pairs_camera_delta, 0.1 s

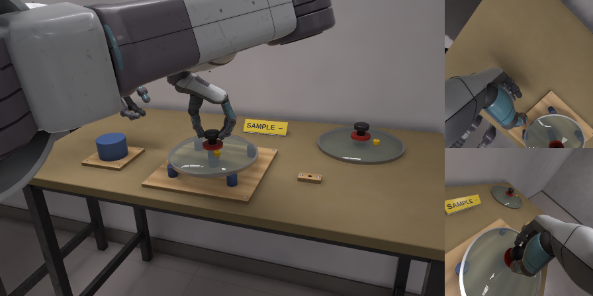R -28 -46 1067, 5 91 42, 99 1 -16, 39, tips 21 27 154, 34 87 154, 8 86 154. L -248 -132 1196, 70 68 -20, 42 -63 -65, 43, tips 21 -27 153, 30 -89 155, 6 -90 154. Camera 525, -5 -90 -42

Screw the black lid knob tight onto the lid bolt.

R: position x=+0 y=+0 z=-2 rotation rx=-1.2 ry=-17.7 rz=-8.0 grip=+4 thumb thumb_x=-1 thumb_y=-2 thumb_z=-1 index index_x=+0 index_y=+2 index_z=+0 middle middle_x=+0 middle_y=+2 middle_z=+0 | L: position x=+0 y=-1 z=-1 rotation rx=+0.1 ry=+0.0 rz=+0.0 grip=-1 thumb thumb_x=+0 thumb_y=-1 thumb_z=+0 middle middle_x=+0 middle_y=-1 middle_z=+0
